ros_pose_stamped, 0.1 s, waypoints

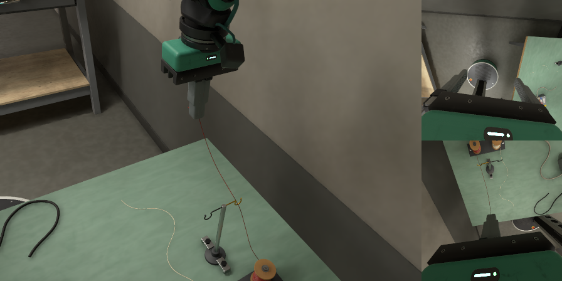R 582 -487 1103, -1 0 -100, -99 -12 1, 0. L 574 -68 1254, 0 0 -100, 0 -100 0, 110. Camera 369 -900 1434, 39 66 -65, 89 -44 9
right_pose: {position: {x: 0.5819, y: -0.4866, z: 1.1031}, orientation: {x: 0.748, y: -0.663, z: -0.005, w: 0.004}}
right_gripper: {position: 0.0000}
left_pose: {position: {x: 0.5740, y: -0.0681, z: 1.2537}, orientation: {x: -1.000, y: 0.000, z: 0.001, w: 0.001}}
left_gripper: {position: 0.1100}

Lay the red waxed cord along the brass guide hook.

right_pose: {position: {x: 0.5970, y: -0.4564, z: 1.0382}, orientation: {x: 0.745, y: -0.667, z: -0.005, w: 0.001}}
left_pose: {position: {x: 0.5742, y: -0.0681, z: 1.2534}, orientation: {x: -1.000, y: 0.000, z: 0.001, w: 0.001}}
